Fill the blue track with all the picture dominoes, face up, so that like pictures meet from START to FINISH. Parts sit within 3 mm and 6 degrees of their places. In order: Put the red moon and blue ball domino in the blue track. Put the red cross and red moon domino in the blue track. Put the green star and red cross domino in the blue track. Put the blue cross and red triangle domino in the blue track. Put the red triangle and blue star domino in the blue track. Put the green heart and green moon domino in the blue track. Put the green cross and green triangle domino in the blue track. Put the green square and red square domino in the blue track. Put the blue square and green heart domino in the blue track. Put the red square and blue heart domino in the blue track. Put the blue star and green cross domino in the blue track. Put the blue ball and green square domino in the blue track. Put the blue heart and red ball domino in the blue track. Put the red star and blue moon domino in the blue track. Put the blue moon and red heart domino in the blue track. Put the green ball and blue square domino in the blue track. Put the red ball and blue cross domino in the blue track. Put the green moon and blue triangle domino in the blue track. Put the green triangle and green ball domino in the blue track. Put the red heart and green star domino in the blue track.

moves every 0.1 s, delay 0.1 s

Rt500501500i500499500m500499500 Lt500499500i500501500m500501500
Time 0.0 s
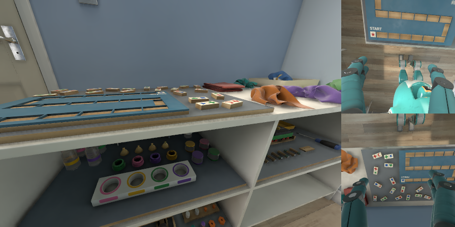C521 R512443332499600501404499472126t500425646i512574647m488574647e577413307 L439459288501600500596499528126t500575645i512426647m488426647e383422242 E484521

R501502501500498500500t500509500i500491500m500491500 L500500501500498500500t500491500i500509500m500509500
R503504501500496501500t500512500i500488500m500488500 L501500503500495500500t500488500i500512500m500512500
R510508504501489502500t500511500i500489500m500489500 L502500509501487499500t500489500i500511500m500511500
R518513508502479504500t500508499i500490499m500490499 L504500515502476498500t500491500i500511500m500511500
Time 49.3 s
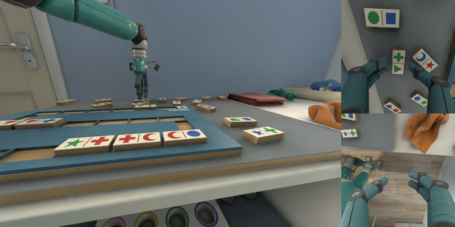C517 R604475282500600500596500527044t500469646i512530646m488530647e637442219 L470516379500600500501500400044t500531646i512470647m488470647e429455317 E506517

hold
L500501500t500496500i500505500m500505500
L500508499t500495500m500506500
L499514499t500495500i500505500
L499512500t500495500i500505500m500506500
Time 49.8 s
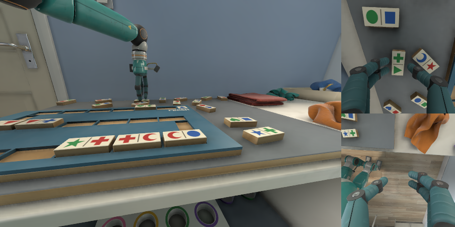C517 R604475282500600500596500527044t500469646i512530646m488530647e637442219 L470518379500600500501500400036t500528646i512474647m488474647e429455317 E506517

L500507500t500495500i500505500m500506500
L500503500t500495500i500505500m500506500
Lt500495500i500505500m500506500
Lt500499500i500505500m500501500
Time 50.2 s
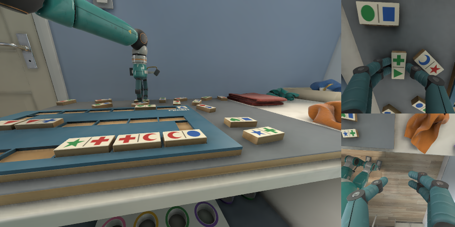C517 R604475281500600500596500527044t500469646i512530646m488530647e637442219 L470521379500600500501500400027t500523646i512479647m488480647e428457317 E506517

L500499500t500496499i500503499m500504499
L500493500t500491497i500505498m500507497
L499485499500499500500t500487496i500508497m500510497
L496478496500493500500m500509497
L491477492500485500500t500488496i500508497m500509497
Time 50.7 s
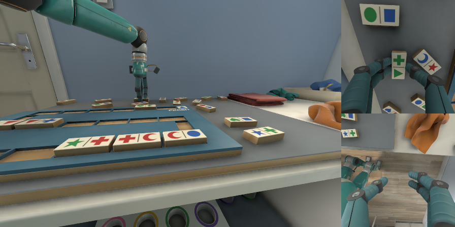C517 R604475282500600500596500527044t500469646i512530646m488530647e637442219 L469518379500600500502500400025t500522646i512480647m488480647e428455317 E506517

L484483486500473500500m500510497
L478492481500464499500
L475497478500458499500
L475499477500456500500e466490484
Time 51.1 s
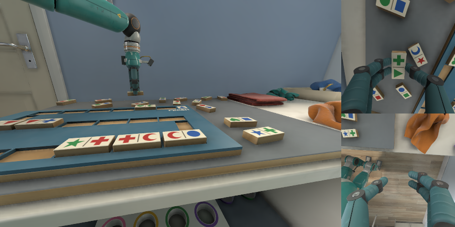C517 R604475282500600500596500527044t500469646i512530646m488530647e637442219 L463511374500600500537500407024t500522646i512480646m488480647e418450313 E506517

L475500476500456500500e468489483
L474500477501456500500
L474501477500456500500
L474501477500456500500
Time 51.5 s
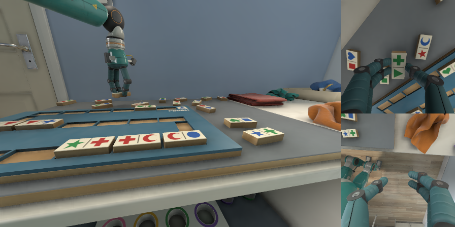C517 R599476279500600500596500527044t500469646i512530646m488530647e632443217 L447512361500600501586500449024t500522646i512480646m488480647e399448303 E506517

L475500477500456500500
L475500477500456500500
L474500477500456500500e476493477
L474500477500455500500
